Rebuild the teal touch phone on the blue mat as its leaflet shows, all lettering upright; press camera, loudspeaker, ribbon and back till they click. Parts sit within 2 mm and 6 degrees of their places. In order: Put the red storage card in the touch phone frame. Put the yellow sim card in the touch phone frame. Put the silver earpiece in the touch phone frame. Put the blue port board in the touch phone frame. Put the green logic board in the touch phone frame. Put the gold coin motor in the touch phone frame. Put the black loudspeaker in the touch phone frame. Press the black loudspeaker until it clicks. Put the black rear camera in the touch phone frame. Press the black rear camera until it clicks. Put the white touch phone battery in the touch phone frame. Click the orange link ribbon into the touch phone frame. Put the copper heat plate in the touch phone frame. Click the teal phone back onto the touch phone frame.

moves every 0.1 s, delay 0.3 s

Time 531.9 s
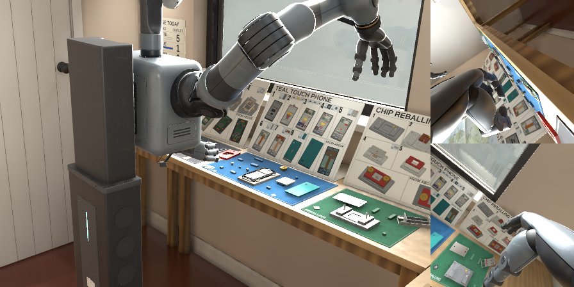C518 R605557579500600500576500565096t517487622i529606623m506607625r482607621e525528501 L504651680572518567432494573008t518471607i526436609m506456575r487460567e410573710

L503496504500505510500e543458491
L505497504499506512500e523464490
L506496503498508514500e501468491
L505496502498509514500e490473493
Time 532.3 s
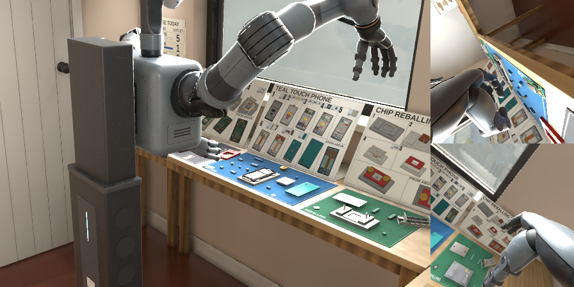C518 R606557579500600500576500565096t517487622i529606623m506607625r482607621e524527501 L507650679575528560441489580009t517472607i526436609m506456575r487460567e431555711

L504496501498509514500e490477493
L505497501498509514500e494479493
L505497501498509514500e499482492
L504498501498509515500e501484493
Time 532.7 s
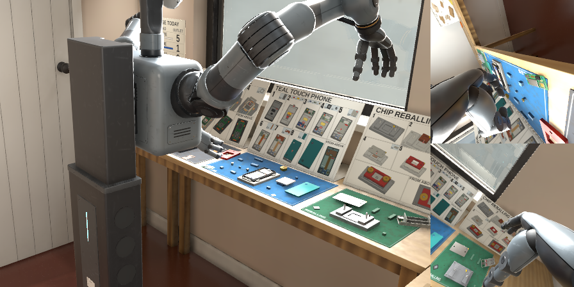C518 R605557579500600500576500565096t517487622i529606623m506607625r482607621e524527501 L509649680575544550453481586010t517472607i526436609m506456575r487460567e435541708

L504499501498508515500e503487494
L503499501498508514500e505491495
L502500500497509514500
L501501501497509515500
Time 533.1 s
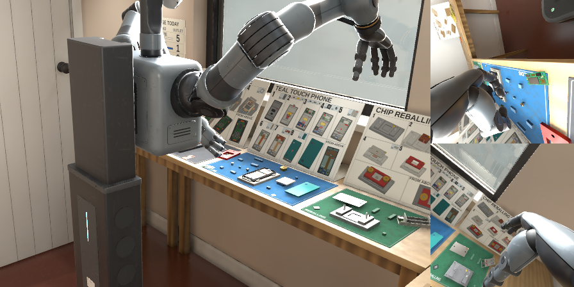C518 R605557579500600500576500565096t517487622i529606623m506607625r482607621e524527501 L510648680570561538471476592010t517472607i526436609m506456575r487460567e433533705

L501502501498509514500
L501502500498509514500e501509504
L500502500498509514500
L499503501498509514500e501517508
